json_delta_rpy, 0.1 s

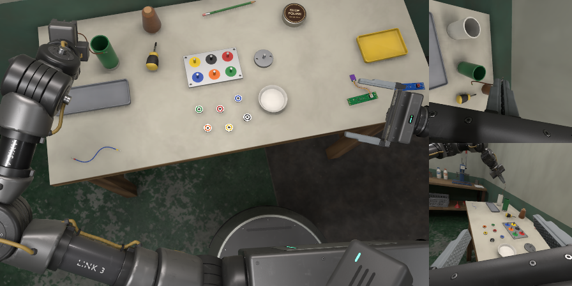R 422 -103 228, 29 95 -7, 88 -24 42, 110. L 625 527 255, 75 12 -65, 67 -17 73, 2. Camera 168 237 974, 25 -2 -97, -6 -100 1

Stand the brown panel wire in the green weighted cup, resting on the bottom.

{"left": {"position": {"x": 10.8, "y": -5.5, "z": 3.0}, "rotation": {"roll": 5.7, "pitch": 1.5, "yaw": -1.0}, "grip": 0.00}}
